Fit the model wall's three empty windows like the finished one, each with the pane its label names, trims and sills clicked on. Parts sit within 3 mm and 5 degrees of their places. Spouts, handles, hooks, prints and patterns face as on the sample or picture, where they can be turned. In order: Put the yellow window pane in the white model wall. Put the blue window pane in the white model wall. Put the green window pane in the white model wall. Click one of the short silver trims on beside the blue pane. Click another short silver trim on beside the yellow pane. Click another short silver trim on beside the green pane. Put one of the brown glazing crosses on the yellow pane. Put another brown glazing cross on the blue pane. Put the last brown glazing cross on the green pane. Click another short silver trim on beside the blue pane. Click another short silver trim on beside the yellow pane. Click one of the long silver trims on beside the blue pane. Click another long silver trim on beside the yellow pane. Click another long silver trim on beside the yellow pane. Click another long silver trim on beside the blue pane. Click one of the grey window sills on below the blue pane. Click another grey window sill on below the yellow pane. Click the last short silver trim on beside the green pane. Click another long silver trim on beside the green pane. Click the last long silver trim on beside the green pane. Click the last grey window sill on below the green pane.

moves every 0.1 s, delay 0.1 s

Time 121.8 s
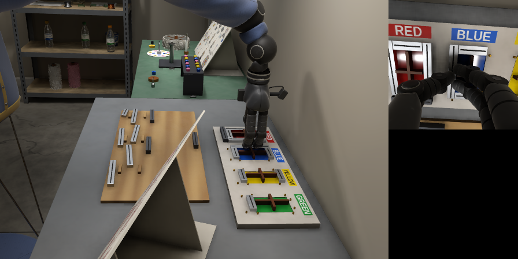C526 R545628500500600500507500400000t500491676i515508678m485508678e457504442

R499517501
R499519501
R500500501
hold
hold
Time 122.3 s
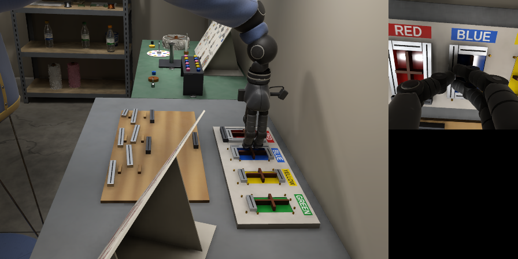C526 R545628500500600500507500400000t500491676i515508678m485508678e457504443

hold
hold
hold
R498499502
R498497501
hold
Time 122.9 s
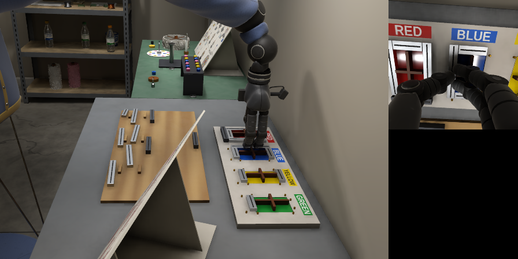C526 R545628500500600500507500400000t500491676i515508678m485508678e457504442

R498496501
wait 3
Rt500508496i500494497m500494497
Rt500498499i500502499m500502499
R499494501t500491500i500508500m500508500
R499492501t500490501i500509501m500509501
R498491501500501500500i500507501
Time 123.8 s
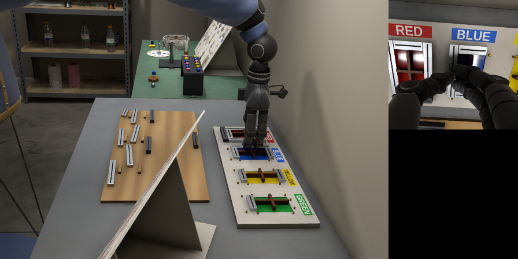C526 R545626500500600500507500400000t500489675i515510677m485510677e456503442

R495490500500504500500
R490490499500508500500t500499500m500501500
R481493497500513500500
R472496496500516501500
R466498494500517501500
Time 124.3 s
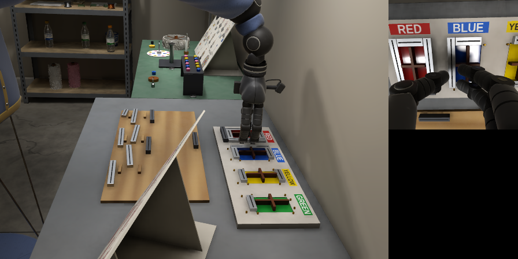C526 R541622499500600500495500400013t500481677i515517678m485517678e454500437

R463499494500517500500
R462499494500517500500
R461499494500517501500
R461499494500517501500
R461499494500517501500e492501476
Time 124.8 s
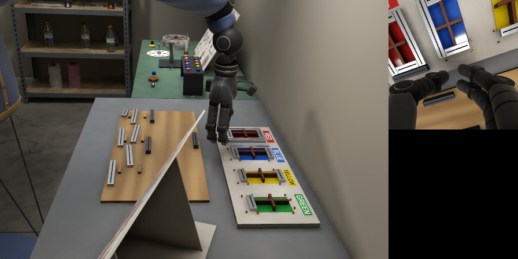C526 R521622496501600500463501407013t500481677i515517678m485517678e449500419

R462499493500517501500
R462498494500517501500
R461499494500517502500
R461499493500517502500
R462499493499517501500
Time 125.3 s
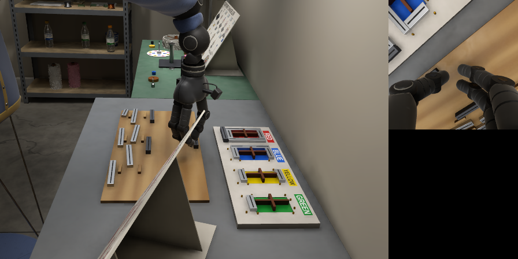C526 R500622492501600501435501424013t500481677i515517678m485517678e443500405

R461499494499517501500e491502481
R461499494500517501500e491503481
R462499494500517501500e491503481
R462500494500517501500e491503482
R463501494500517501500
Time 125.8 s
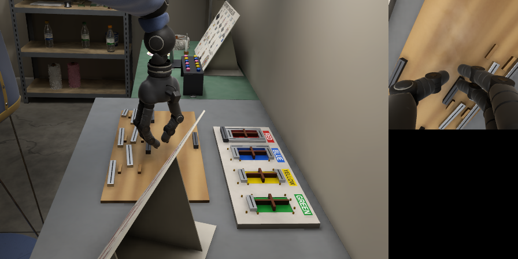C526 R479622488501600500414501449013t500481677i515517678m485517678e438501394

R465503494500517501500
R469505495499516501500
R478506497499513501500
R487505499500510501500
R494502500500506501500
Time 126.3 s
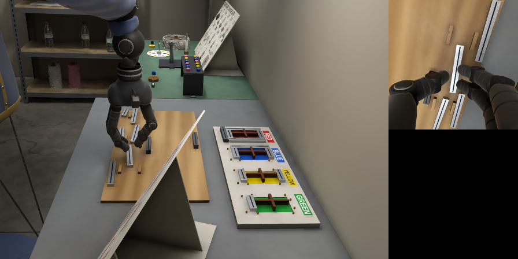C526 R462625485501600500403501477013t500481677i515517678m485517678e435503387

hold
hold
R499502501
R498505501t500504500i500495500m500495500
R499507501t500505500
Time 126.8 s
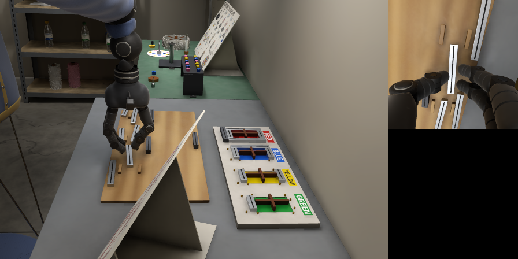C526 R461626485500600500402500482013t500481677i515517678m485517678e435505387

R499506501t500505500i500494500m500495500
R499505501t500505500i500494500m500494500
R499503501t500505500i500494500m500495500
Rt500505500m500495500
R499500501500501500500t500504498i500496498m500496498
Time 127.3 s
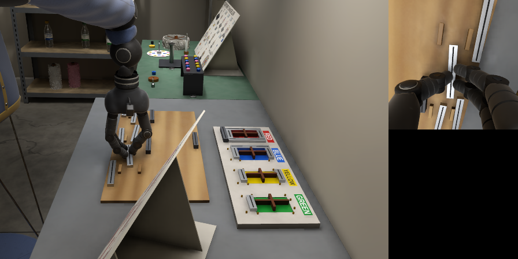C526 R461629485500600500402500482000t500488677i515509679m485509678e436507387

Rt500510496i500491496m500492497
Rt500514493i500487494m500488495
Rt500515493
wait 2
R499497501
R499494501
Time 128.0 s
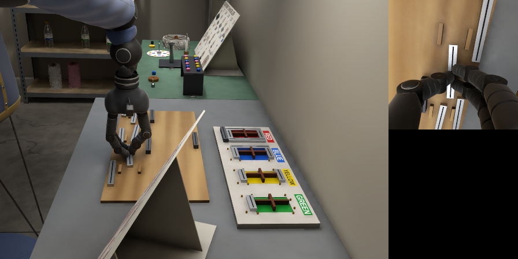C526 R461629485499600500401500483000t500491676i515507678m485507678e436507387

R499490501
R500487501500499500500
R504485501500496500500
R509485500500492500500
R518488498500487500500
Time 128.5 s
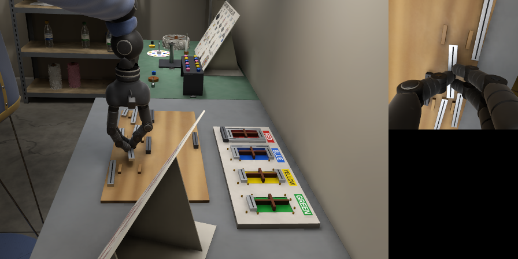C526 R462624485500600500402500479000t500491676i515507678m485507678e434504386

R527491497500484499500e499495503
R534495496500483499500e501496505
R537497496500483499500
R538499496500483500500
R538499496499483499500
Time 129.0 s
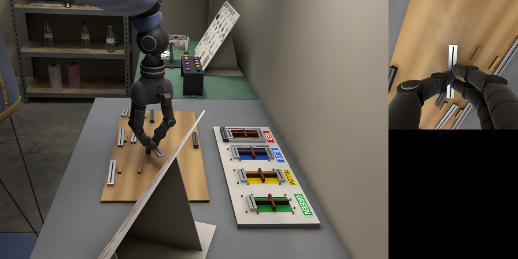C526 R479621482499600501413500450000t500491676i515507678m485507678e434502388

R538499496499483499500
R538499496500483499500e506498511
R538499495500483499500
R538498495500483499500
R538499496500483499500
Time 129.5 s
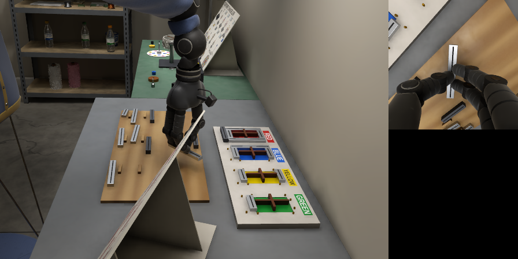C526 R500621479499600500434499425000t500491676i515507678m485507678e439501395

R538499496500483498500
R538499496500483498500
R538498496500483499500e510499521
R537498496500483499500e511499524
R538498496500483499500e511501524
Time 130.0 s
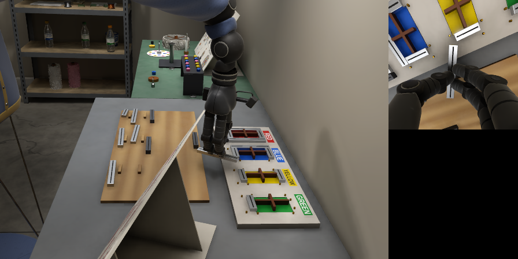C526 R522621476499600500461500408000t500491676i515507678m485507678e444501405

R538500495500483499500
R537501495500483499500
R534502497500483498500
R530503497499484498500
R521502498499486499500
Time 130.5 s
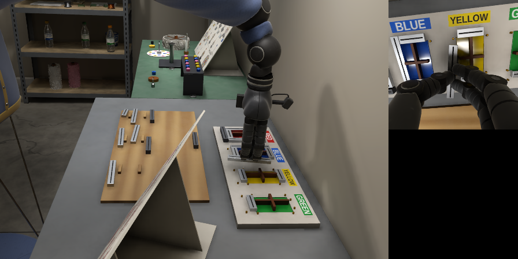C526 R542622472499600501493501400000t500491676i515507678m485507678e450502418

R512502500500489499500e507510510
R504501500e505510502
hold
hold
hold
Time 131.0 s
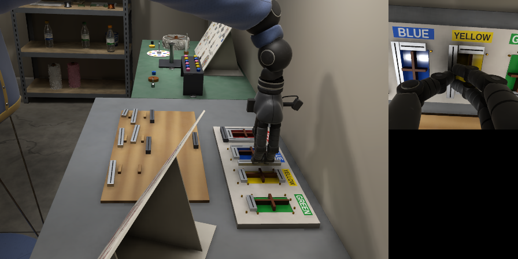C526 R547623472500600500506500400000t500491676i515507678m485507678e452504423

hold
R499500501
R498501500500499500500
R498502500
R499503501
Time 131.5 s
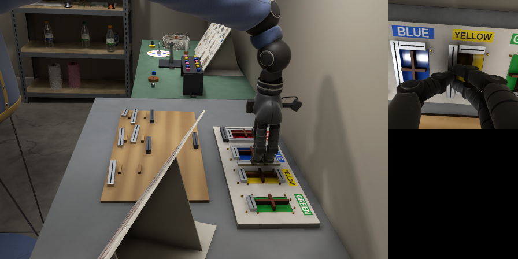C526 R547624471500600500506500400000t500491676i515507678m485507678e452504423

R499503500
R499503499
R499503500
R499503501
R499503501
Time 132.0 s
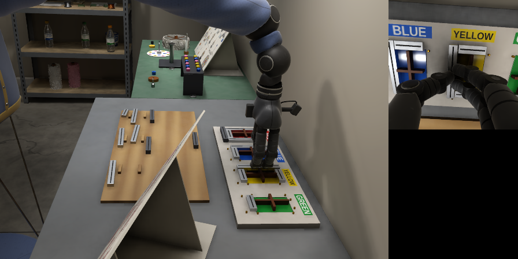C526 R547627471500600500506500400000t500491676i515507678m485507678e453505422

R499505501
R499507501
R499507501
R499509501
R499511501
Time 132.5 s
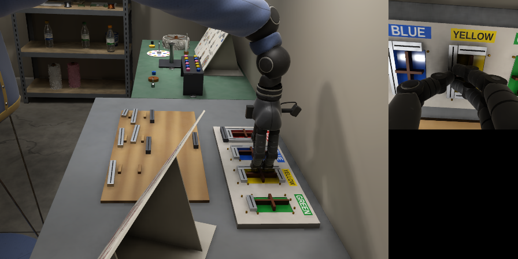C526 R547627471500600500506500400000t500491676i515507678m485507678e453506422

R499514501
R499515502
R499517502
R498519502
R500500501
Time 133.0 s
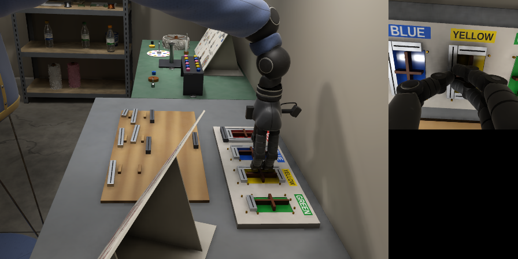C526 R547628471500600500506500400000t500490676i515507678m485507678e453507423

hold
R499500502
hold
hold
hold
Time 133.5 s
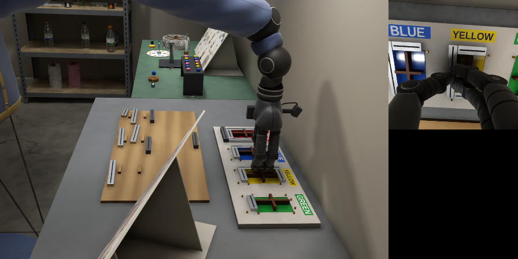C526 R547628471500600500506500400000t500490676i515507678m485507678e453506423

R498499502
R498497502
R498496502
hold
R498495502
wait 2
R498496501t500512494i500490495m500490495
Rt500504497i500498497m500498497
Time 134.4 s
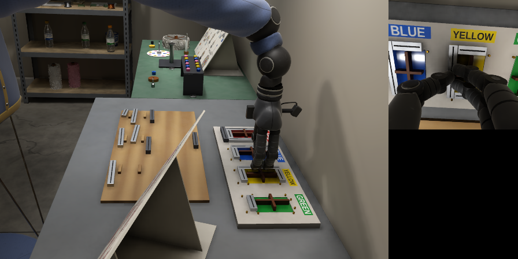C526 R547627471500600500506500400000t500491676i515507678m485507678e453506422

Rt500494499i500507499m500507499
R498494501t500491500i500510500m500510500
R499491501t500490501i500510501m500510501
R499491501500501500500t500495501i500505501m500505501
R495490501500504500500
R489490499500508500500
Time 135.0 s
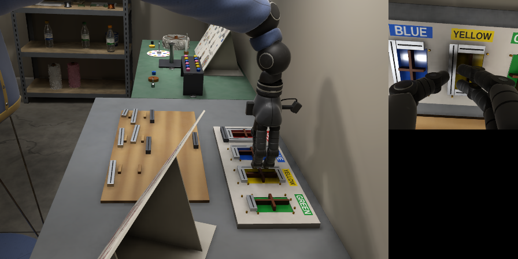C526 R547625471500600500506500400013t500481676i515517678m485517678e452505422

R478493497500513500500
R469497496499517500500
R463498495499518500500
R459498496500518501500
R457499495501518501500
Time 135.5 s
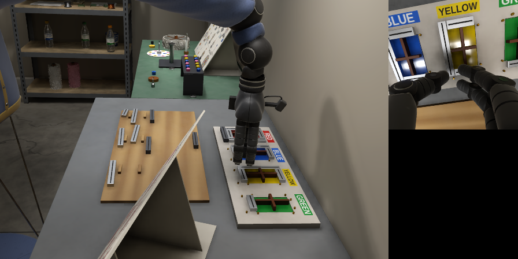C526 R534622469501600499481500402014t500481676i515517678m485517678e447503410

R457499495500517501500
R457498495500517501500e486501472
R457498495500518501500e485501473
R457499494500518501500e485504473
R457500494500518501500e485506473
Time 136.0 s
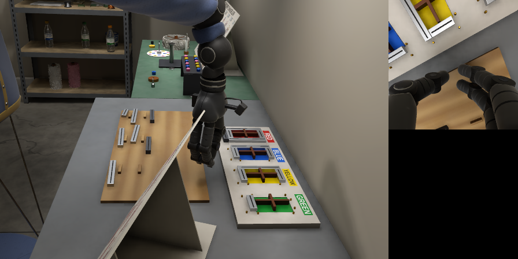C526 R511622466501600500449500414013t500481676i515517678m485517678e438502392

R458499495500518501500e485504475
R457499495500518501500
R457499495500517501500
R457498495500517501500
R458498495500518501500e485503481
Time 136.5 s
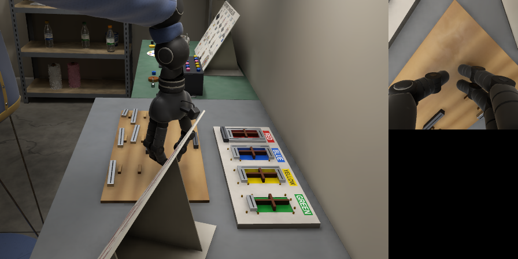C526 R488622463501600500423501436013t500481676i515517678m485517678e428504378

R458499495500518501500e483493485
R458500495500517501500e482487488
R458502495500518501500e483493486
R461504495500518501500e486503484
R467506495500517502500e489508485
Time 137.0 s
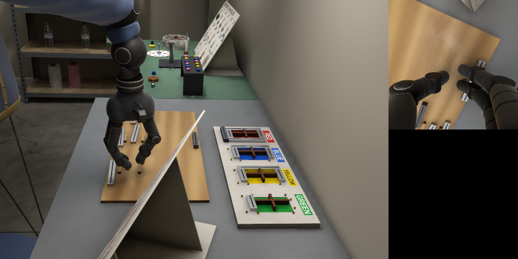C526 R465623460501600500406501465013t500481676i515517678m485517678e418501369

R476507497500514502500
R485506499500510501500
R493503501500506500500
hold
hold
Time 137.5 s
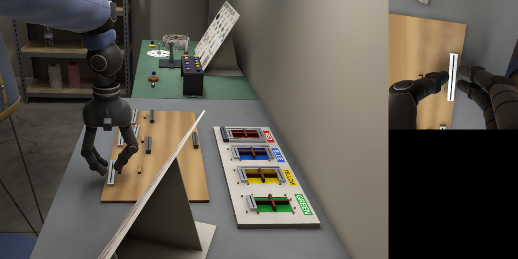C526 R454626458501600500401501488013t500481676i515517678m485517678e415504365

hold
R499501501
R499503501t500504500i500496500m500495500
R499505501t500505500i500495500
R499505501i500495500m500495500
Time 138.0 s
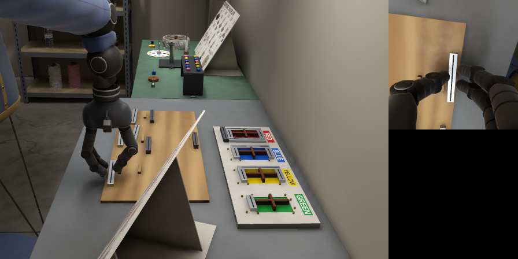C526 R454628459500600500401500488010t500483676i515516678m485515678e415504365

R499503501t500505500i500495500m500494500
R499501501t500505500i500495500m500495500
Rt500505500i500495500m500495500
Rt500503499i500498499m500497499
Rt500508496i500493497m500492496
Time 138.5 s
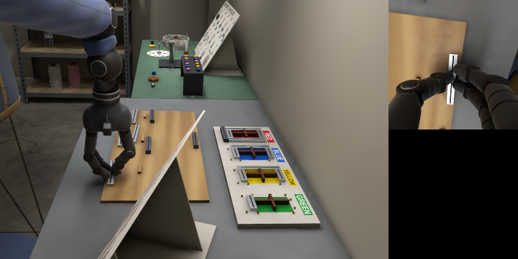C526 R453629459500600500401500488000t500490677i515509678m485509679e416505365

Rt500513494i500490496m500488495
Rt500514494i500489496m500488495
hold
Ri500489495
R499497501t500514493
R499494501
R499490501
R500486501500499500500
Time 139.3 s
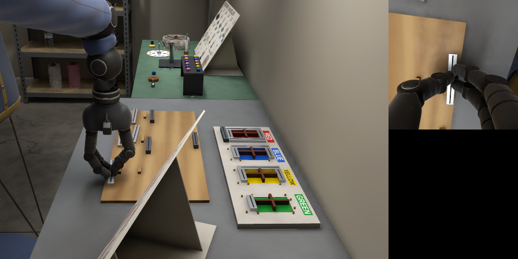C526 R453629458500600500401500488000t500491676i515508678m485507678e416505365

R504485501500496501500
R511486501500492500500
R522488501500487500500
R531491500500483500500e506494510
R538495500499482500500
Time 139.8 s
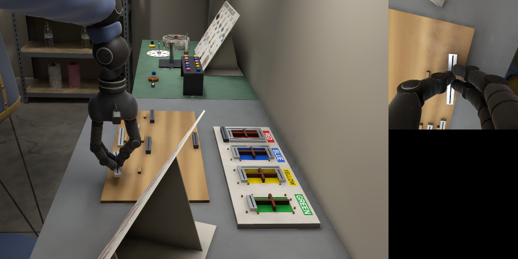C526 R459622458500600500403500476000t500491676i515508678m485507678e415502366

R542497500500482499500
R543499500500482499500
R544499499500483499500e514500515
R543499500500483499500e515498518
R543498500500482499500e515499518
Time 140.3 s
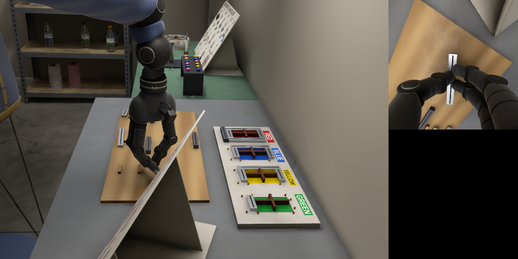C526 R482621457499600500416499445000t500491676i515508678m485507678e422500374

R543499500500482499500e516501519
R544499500500482499500e516501520
R543499499500482499500e516500522
R543498499500482498500
R543498500500482498500
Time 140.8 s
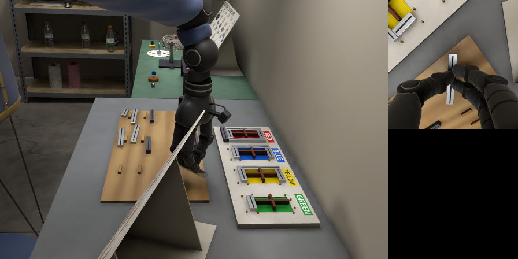C526 R506621456498600500440499420000t500491676i515508678m485507678e431499386

R544499500499482499500
R544499500499483499500
R543499500500483499500
R543499499500482498500
R543500499500482498500
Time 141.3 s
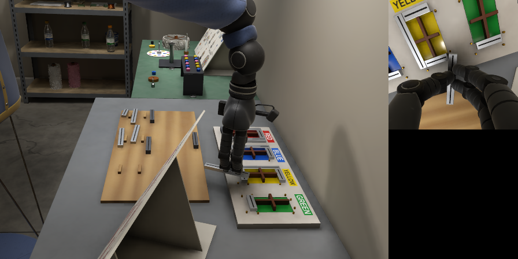C526 R531621455499600500470500405000t500491676i515508678m485507678e441500401

R540501500500482499500e520518529
R534503501500483499500e519520527
R524504501500486499500
R514503500499489499500
R506500500499494499500
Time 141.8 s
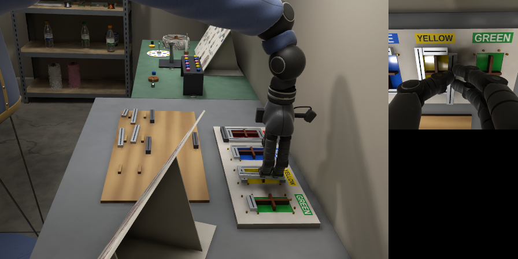C526 R551623454499600501501501400000t500491676i515508678m485507678e451506416

hold
R499498501500500499500
hold
R499499502
R498500502
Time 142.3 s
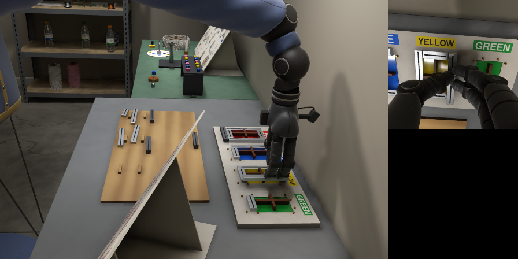C526 R552623454500600500507500400000t500491676i515508678m485507678e451506418

R497502501
R498502500
R499503501
R499503502
R499503502
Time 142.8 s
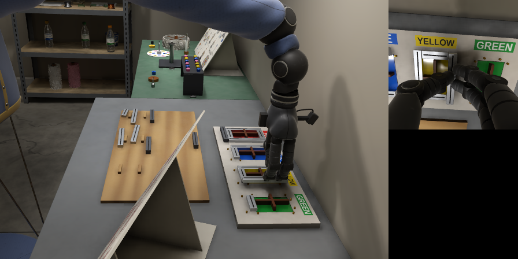C526 R552625454500600500507500400000t500491676i515508678m485507678e451507417

R499503502
R499503501
R499504501
R498504501
R498505501
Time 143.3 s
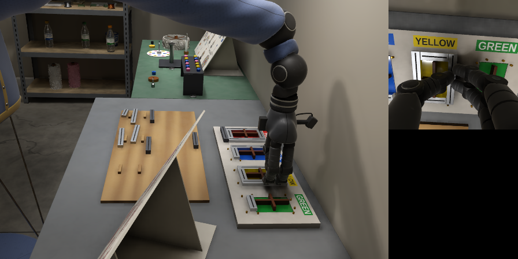C526 R552627454500600500507500400000t500491676i515508678m485507678e452508417

R499507501
R499510501
R499511501
R498513501
R498515501
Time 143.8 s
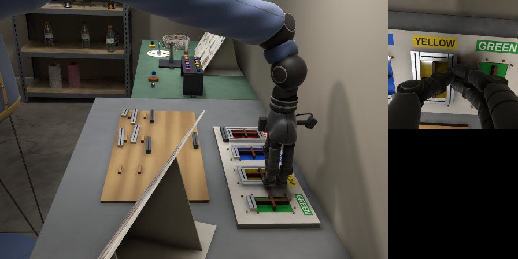C526 R552628454500600500507500400000t500491676i515508678m485507678e452509418

R498517502500500500500
R499519502e505519496
R500500501e501502501
R499499501
R499500501
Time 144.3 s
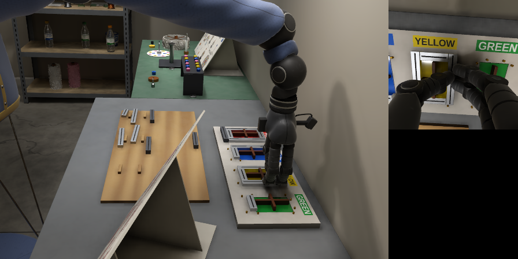C526 R552628454500600500507500400000t500491676i515508678m485507678e452509417

hold
hold
hold
R498499502
R498497502
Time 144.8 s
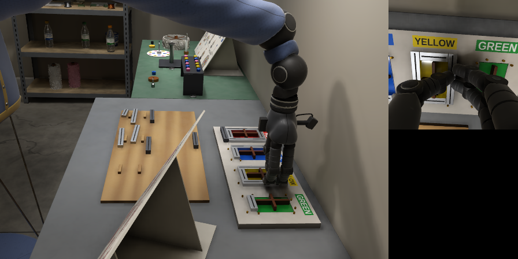C526 R552628454500600500507500400000t500491676i515507678m485507678e452508417

R498496502
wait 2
Rt500512494i500491496m500490495
Rt500504497i500498498m500498498
R498496501t500494500i500506500m500506500
R498494501t500491500i500509500m500509500
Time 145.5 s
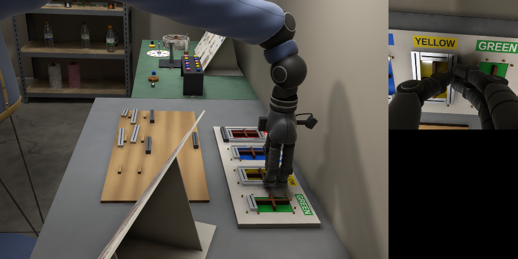C526 R552627454500600500507500400000t500491676i515508678m485508678e452508417

R499492501t500489502i500509501m500509501
R498491501500501500500t500494501
R495490503500504500500t500498500i500502500m500502500
R490489507500508500500
R481491513500513500500
